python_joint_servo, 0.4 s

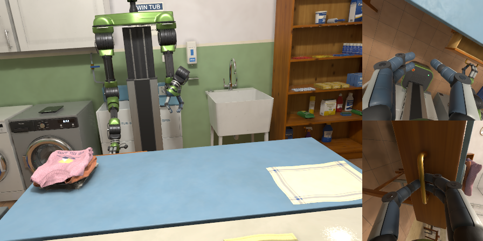R joints -7 -5 67 -7 -30 13, 557 -186 754, 95 0 -32, 32 0 95, 3, tips 0 -11 144, 12 9 146, -12 10 146. L joints 11 1 121 43 -98 109, 510 221 1032, 25 0 -97, 32 -94 8, 31, tips 0 25 145, 12 -23 146, -12 -23 147. Torso joints 722. Base. Camera 2039 145 1458, -95 7 -31, 9 99 -6
right.servo_j([-0.123, -0.090, 1.167, -0.130, -0.530, 0.222])
right.gripper.move(0.003)
right.move_thumb(0.000, -0.011, 0.144)
right.move_index(0.012, 0.009, 0.146)
right.move_middle(-0.012, 0.010, 0.146)
left.servo_j([0.188, 0.022, 2.119, 0.743, -1.709, 1.907])
left.gripper.move(0.031)
left.move_thumb(0.000, 0.025, 0.145)
left.move_index(0.012, -0.023, 0.146)
left.move_middle(-0.012, -0.023, 0.147)
torso.move(0.722)
base.move(0.000, 0.000, 0.000)

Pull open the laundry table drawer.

right.servo_j([-0.129, -0.130, 1.211, -0.135, -0.535, 0.232])
right.gripper.move(0.000)
right.move_thumb(0.000, 0.013, 0.131)
right.move_index(0.012, -0.011, 0.136)
right.move_middle(-0.012, -0.009, 0.137)
left.servo_j([0.188, 0.022, 2.120, 0.743, -1.709, 1.906])
left.move_index(0.012, -0.023, 0.147)
left.move_middle(-0.012, -0.024, 0.147)
